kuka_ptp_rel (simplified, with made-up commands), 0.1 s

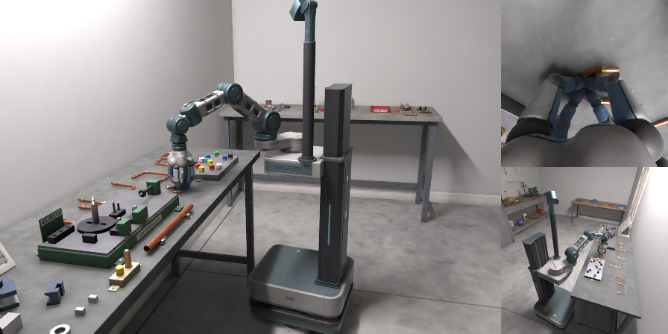R joints -54 -11 47 71 0 62 54, 369 571 20, 0 0 -100, 98 18 0, 8, tips 0 -13 157, 14 0 156, 0 14 156, -14 0 156. Torso joints 578. Base. Camera -564 1973 606, 38 -88 -29, -92 -40 -2

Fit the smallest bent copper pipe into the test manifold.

GRIP(0.0)
